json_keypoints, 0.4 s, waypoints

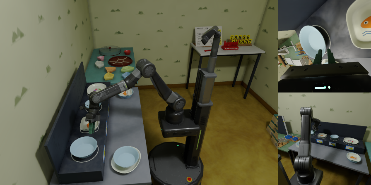R 679 267 180, 17 47 -87, -28 -82 -50, 18. Base. Camera 439 1198 1055, -7 -84 -54, -100 8 -1
{"arm": {"points": [659.2, 210.1, 283.5, 684.2, 282.0, 188.9, 673.8, 251.2, 170.1]}, "base": [0.0, 0.0, 0.000]}

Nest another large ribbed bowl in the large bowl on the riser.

{"arm": {"points": [548.1, 218.6, 231.4, 540.1, 294.5, 136.9, 543.7, 262.3, 118.1]}, "base": [0.0, -0.2, 0.000]}
